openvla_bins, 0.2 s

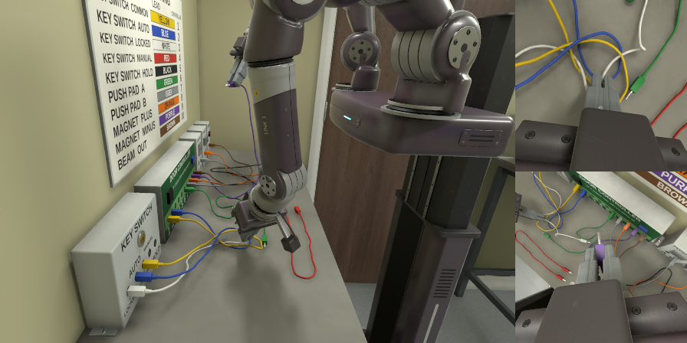R -65 -263 852, -40 91 -13, -75 -24 62, 11. L -26 139 659, -30 58 76, 87 -15 46, 2. Base. Camera 419, 4 -93 -36

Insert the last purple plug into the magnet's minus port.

124 131 167 127 149 136 0 131 132 120 128 133 130 54 128 128 128
